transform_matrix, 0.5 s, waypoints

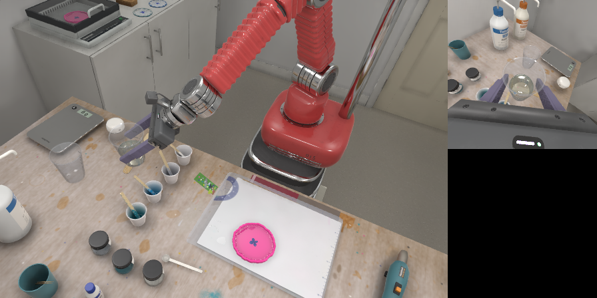R 618 -365 189, 31 -66 -69, -87 -49 8, 76. Camera 1065 101 843, -64 -26 -73, -44 89 7
matrix: 0.388 -0.867 0.313 0.618 -0.572 -0.493 -0.655 -0.365 0.722 0.075 -0.687 0.189; gripper: 0.076

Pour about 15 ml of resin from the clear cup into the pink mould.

matrix: 0.486 -0.818 0.309 0.622 -0.549 -0.561 -0.619 -0.243 0.680 0.132 -0.722 0.183; gripper: 0.073
